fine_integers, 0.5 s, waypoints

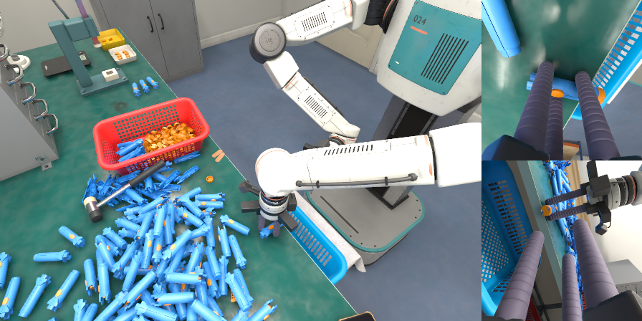R 518 14 799, 95 32 -4, -12 49 86, 42. L 689 56 762, 0 0 -100, -85 -53 0, 32. Camera 933 310 1439, -34 -56 -75, -84 54 -2
51821,1396,79946,6088,16075,10417,4198,68889,5599,76205,-27424,15252,37,3227

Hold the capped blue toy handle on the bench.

56196,2791,79710,6102,16083,10423,4198,69546,6294,78871,-28041,14362,146,2268
